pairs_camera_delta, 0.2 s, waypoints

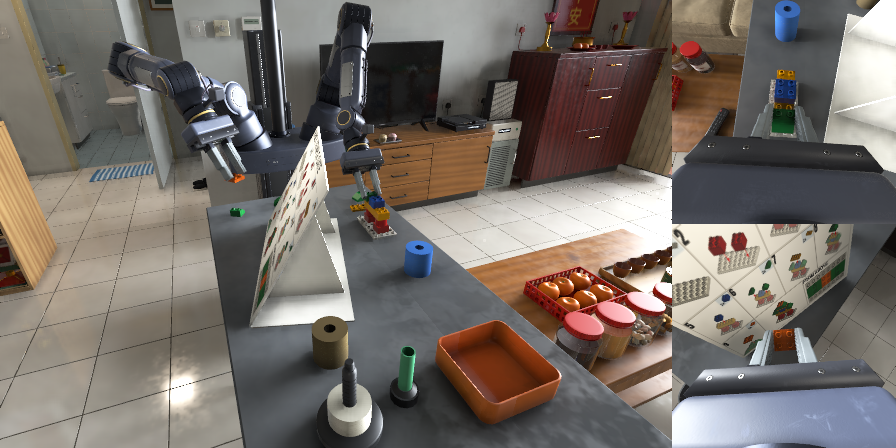R -229 -117 835, 49 86 14, -50 41 -76, 31. L 94 -84 1010, 24 93 -28, -95 16 -26, 30. Base. Camera 483, -2 -88 -47

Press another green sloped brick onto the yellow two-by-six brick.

R: position x=+0 y=+0 z=+0 grip=-30 | L: position x=+0 y=+0 z=+0 rotation rx=+0.0 ry=+0.0 rz=-0.1 grip=+24 | base forward=+0 left=+0 turn_left=+0.0
